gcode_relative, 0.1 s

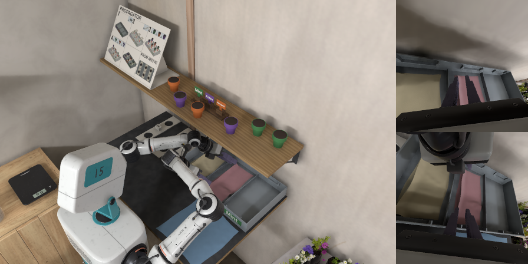R 538 -86 945, 52 -33 -79, -7 -94 34, 20. L 726 -94 941, 56 -48 -68, -6 -84 55, 20. Base. Camera -229 -747 2153, 55 51 -66, 68 -74 -1

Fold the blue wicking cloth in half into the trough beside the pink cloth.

T1 G91 G1 X-2.9 Y1.8 Z5.1
T2 G91 G1 X-2.1 Y2.1 Z4.6
